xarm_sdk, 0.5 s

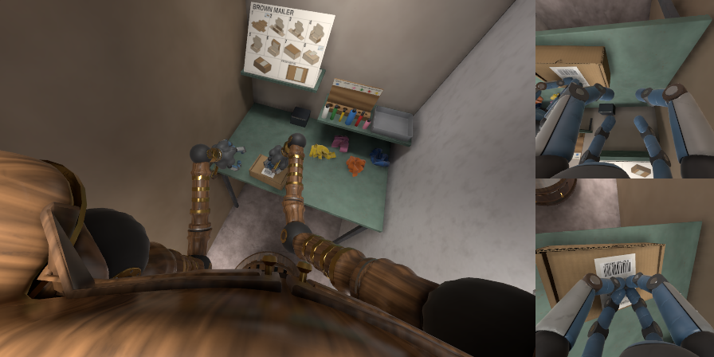R 674 100 89, 7 42 -90, 87 41 26, 9, tips 0 -13 177, 16 0 179, 0 16 179, -13 2 177. L 638 284 196, 62 -19 -76, -31 83 -46, 60, tips 0 40 179, 40 0 179, 0 -39 179, -40 0 179. Base. Head 10 60. Camera 99 14 958, 49 9 -87, 18 -98 0
right.set_servo_cartesian([674.2, 99.6, 89.1, 163.9, -20.0, 120.7])
right.set_gripper_position(39)
right.move_thumb(0.0, -12.7, 176.9)
right.move_index(15.7, 0.3, 179.0)
right.move_middle(0.2, 15.9, 178.7)
right.move_ring(-13.0, 1.5, 177.3)
left.set_servo_cartesian([638.3, 284.0, 195.9, -149.2, 27.1, -144.5])
left.set_gripper_position(260)
left.move_thumb(0.0, 40.0, 179.1)
left.move_index(39.7, 0.3, 179.1)
left.move_middle(-0.2, -39.4, 179.1)
left.move_ring(-39.7, -0.2, 179.1)
base.move(0.0, 0.0, 0.0)
head.move(10.3, 60.1)

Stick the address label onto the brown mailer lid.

right.set_servo_cartesian([673.5, 100.3, 104.9, 164.0, -19.9, 120.6])
right.set_gripper_position(61)
right.move_thumb(0.0, -17.9, 180.2)
right.move_index(16.1, 0.4, 179.1)
right.move_middle(0.2, 16.2, 179.0)
right.move_ring(-18.1, -1.3, 179.5)
left.set_servo_cartesian([640.2, 284.6, 194.4, -149.2, 27.0, -144.5])
left.set_gripper_position(259)
left.move_index(39.7, 0.3, 179.0)
left.move_middle(-0.2, -39.8, 179.2)
left.move_ring(-39.8, -0.2, 179.2)
head.move(10.2, 60.1)
